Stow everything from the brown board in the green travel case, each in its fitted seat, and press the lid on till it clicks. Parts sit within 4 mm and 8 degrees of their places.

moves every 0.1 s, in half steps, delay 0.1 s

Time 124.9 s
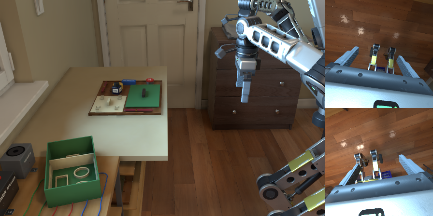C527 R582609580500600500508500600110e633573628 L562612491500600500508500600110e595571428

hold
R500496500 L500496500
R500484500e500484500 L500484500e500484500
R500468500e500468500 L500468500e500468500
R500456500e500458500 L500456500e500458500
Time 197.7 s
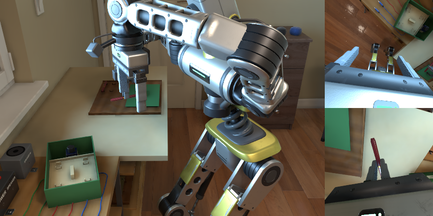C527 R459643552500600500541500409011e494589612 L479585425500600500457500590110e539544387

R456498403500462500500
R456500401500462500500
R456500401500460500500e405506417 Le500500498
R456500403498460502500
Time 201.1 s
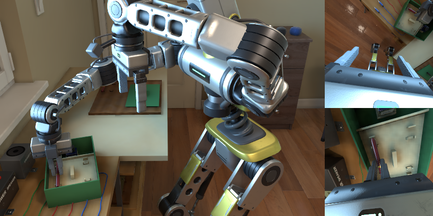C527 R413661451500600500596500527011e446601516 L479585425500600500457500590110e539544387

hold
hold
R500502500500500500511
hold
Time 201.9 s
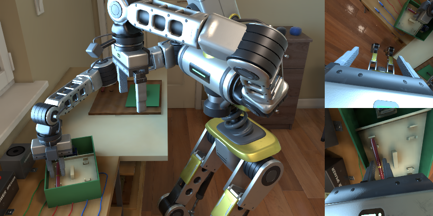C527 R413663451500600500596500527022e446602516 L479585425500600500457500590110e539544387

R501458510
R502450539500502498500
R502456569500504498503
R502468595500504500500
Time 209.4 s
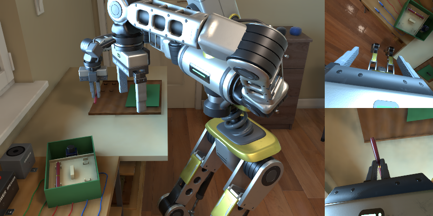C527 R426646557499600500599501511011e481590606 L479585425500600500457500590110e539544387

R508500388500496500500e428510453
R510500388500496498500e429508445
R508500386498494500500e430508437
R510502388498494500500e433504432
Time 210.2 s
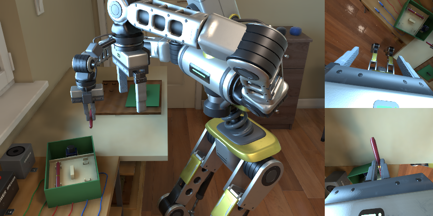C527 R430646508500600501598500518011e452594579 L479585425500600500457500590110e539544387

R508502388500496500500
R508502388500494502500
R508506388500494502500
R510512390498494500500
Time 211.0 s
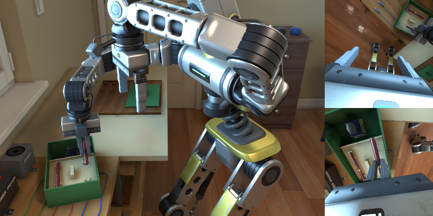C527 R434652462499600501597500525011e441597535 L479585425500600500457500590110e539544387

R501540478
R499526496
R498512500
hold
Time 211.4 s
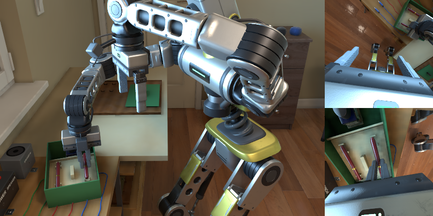C527 R435659457499600500597501526011e443601528 L479585425500600500457500590110e539544387

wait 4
R502502500
R504506499500498498500
R502508498
R500508500500500500500
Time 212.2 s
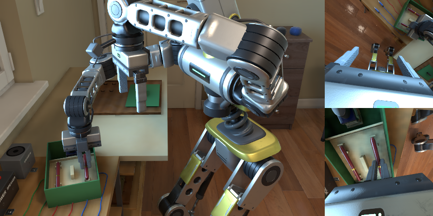C527 R435660457500600500596500526011e443602528 L479585425500600500457500590110e539544387

R500510500
R500512500
R500510500
R500508500
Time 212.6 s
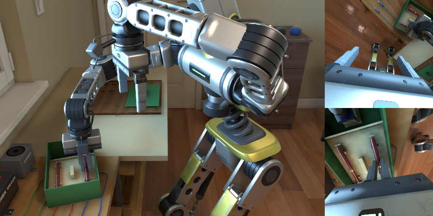C527 R435661457500600500596500526011e443603528 L479585425500600500457500590110e539544387

hold
hold
hold
R500500500500500500511
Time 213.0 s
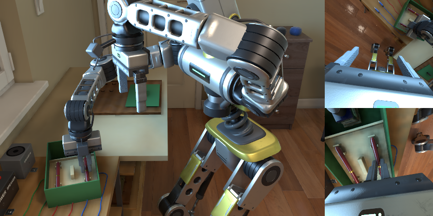C527 R435663457500600500596500526011e443603528 L479585425500600500457500590110e539544387

hold
hold
hold
R500488500
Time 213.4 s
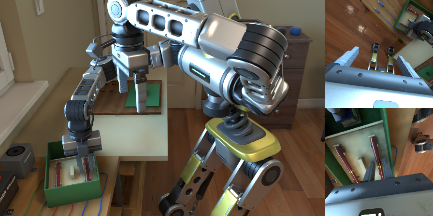C527 R435663457500600500596500526022e443603528 L479585425500600500457500590110e539544387

R502466502
R505446521
R511440550500502500500
R517450579500506500512
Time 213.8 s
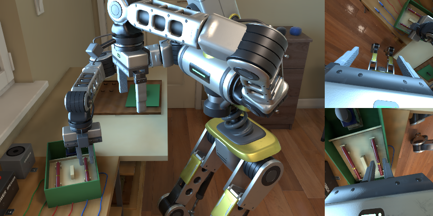C527 R436655460499600500596501526022e442600530 L479585425500600500457500590110e539544387

R522466596500506500500
R525480607500506498500
R527488609500506498500
R529494609502506498500
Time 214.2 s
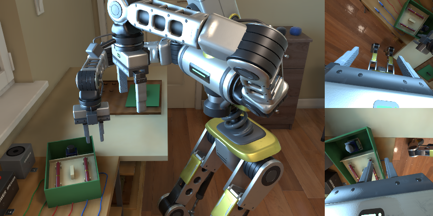C527 R440648481499600500598501522034e442597550 L479585425500600500457500590110e539544387

R528498611
R526502611502504498500
R526502611500506498500
R527500609500506500500
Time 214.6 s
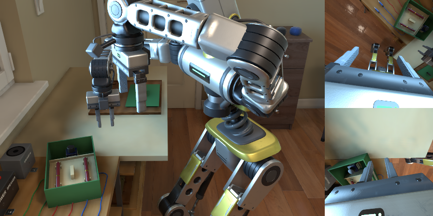C527 R446647504499600500598501519034e449596573 L479585425500600500457500590110e539544387

R529500609500506500500
R529502609502506498500
R526502611502506498500
R524500611
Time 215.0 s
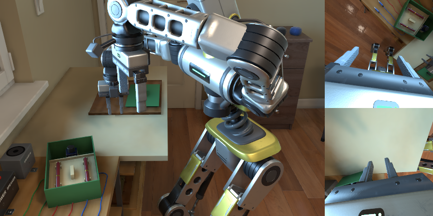C527 R452647528499600500599501514034e466593596 L479585425500600500457500590110e539544387

R527500609500504500500
R527500609500506500500e631478555
R527500609500506498500e635482542
R527500609500506498500e632486525
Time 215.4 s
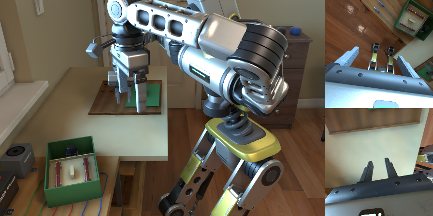C527 R457647551499600500599501511034e493588611 L479585425500600500457500590110e539544387

R527500609502506500500
R527500609502506500500
R527500609500506498500
R527502609500506498500
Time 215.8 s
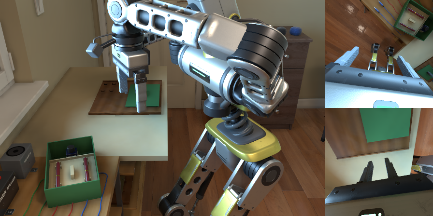C527 R463647575500600500600500506034e520584614 L479585425500600500457500590110e539544387

R527506609e579494483
R527510609502504500500e563504483
R525516607500506500500e553504485
R524524600500506500500e534502489
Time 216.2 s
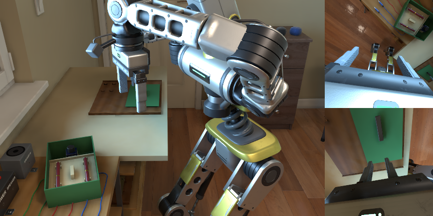C527 R469649598500600500600500502034e538583611 L479585425500600500457500590110e539544387

R520536588502504500500e521506493
R515542565502504500500e510514497
R509542536e498512502
R504532515
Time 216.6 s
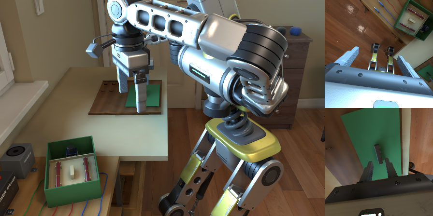C527 R473657615500600499600500499034e543585609 L479585425500600500457500590110e539544387

R499518504
hold
hold
hold
hold
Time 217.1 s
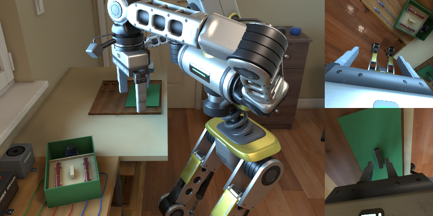C527 R473660616500600500600500499034e542586610 L479585425500600500457500590110e539543387

R500516498
R498530498
R498536498
R500534500
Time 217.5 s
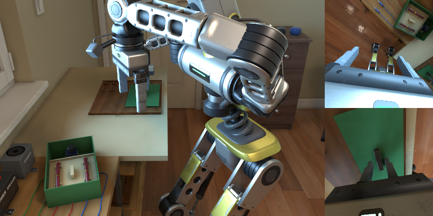C527 R472664615500600500600500499034e541586610 L479585425500600500457500590110e539543387

R500526500e498514502
R500516500
R500508500
hold
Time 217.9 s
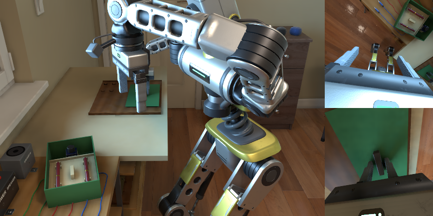C527 R473669615500600500600500499034e540589611 L479585425500600500457500590110e539544387

hold
R500500500500500500466
hold
hold
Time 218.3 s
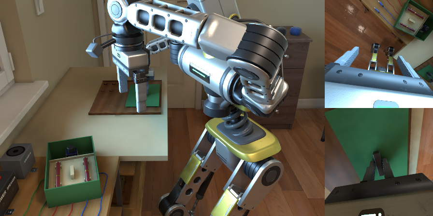C527 R473669615500600500600500499022e540589611 L479585425500600500457500590110e539544387

hold
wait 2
R500474498
R499446496
R495420481500498500500e513480494
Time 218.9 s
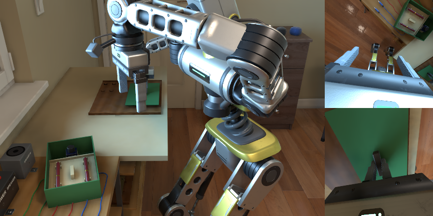C527 R473666615500600500600500499016e540588610 L479585425500600500457500590110e539544387

R487408462500496500500e505482497
R479416438500496500500
R471434419500494500500
R467454404500494500500
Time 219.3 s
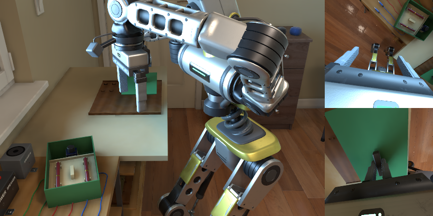C527 R469648605500600500600500502016e541583610 L479585425500600500457500590110e539543387

R464468398500494500500
R465482396498494500500e425506515
R463490394498494500500e413512516
R463496392500494500500e401516514
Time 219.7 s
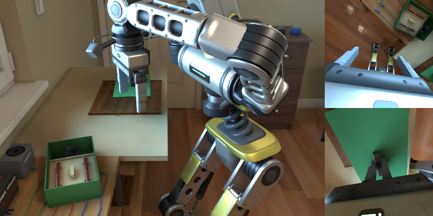C527 R462642583500600500600500506016e529582613 L479585425500600500457500590110e539544387

R463498392500494500500
R463500394498494502500
R463500394498494502500
R465498394
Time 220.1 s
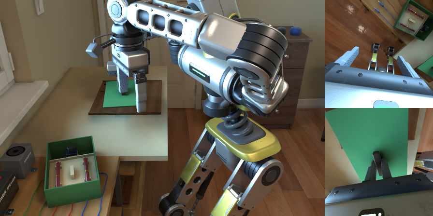C527 R454642560500600500599500510016e506585614 L479585425500600500457500590110e539543387

R463498392500496500500
R463500392500494500500
R463500394500494500500
R463498394498494500500
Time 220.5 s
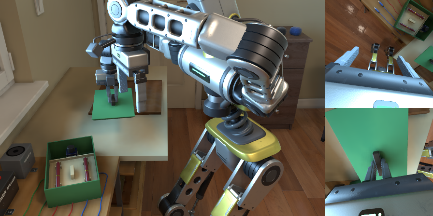C527 R446642537500600501599500514016e478590605 L479585425500600500457500590110e539543387

R463498392498494502500
R465500392500494502500
R465500392500494500500e425508402
R463498394500494500500
